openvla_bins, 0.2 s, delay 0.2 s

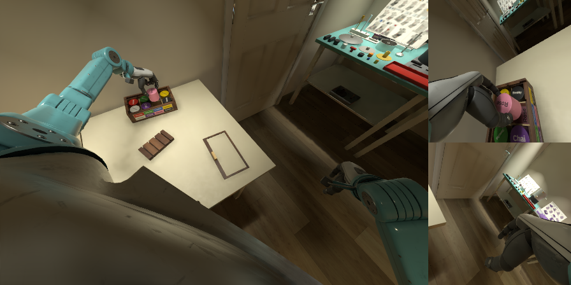R 371 128 484, 0 53 84, 61 -67 42, 33, tips 16 14 124, 15 79 125, 6 44 74. L -306 -253 742, 0 54 84, -56 70 -45, 28, tips 15 -17 124, 15 -76 125, 7 -45 64. Base. Head 31 57. Camera 619, 0 -54 -84

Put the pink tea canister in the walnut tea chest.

128 128 128 128 128 128 87 128 128 128 128 128 128 128 128 128 127 134 139 126 128 128 33 128 128 128 128 128 128 128 128 128 128 128 128 128 128
